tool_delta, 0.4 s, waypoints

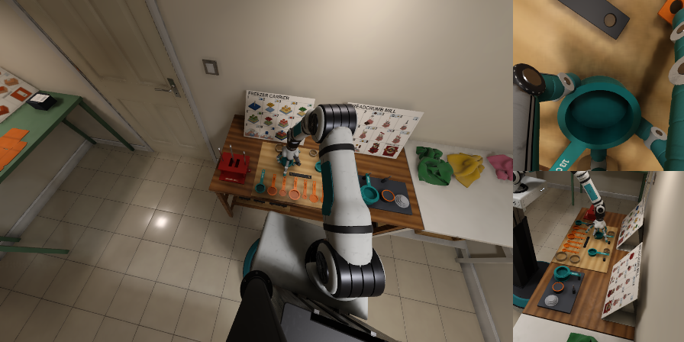R 196 928 565, 0 100 0, -84 0 54, 66, tips 0 -41 146, 99 -32 141, 25 34 146, -24 33 146, -100 -32 140. Base. Camera 963, 0 88 47, 100 0 0

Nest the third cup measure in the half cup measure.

R497472478500500500486t500506499i496501502m497496498r503496499l504502502 B500500500
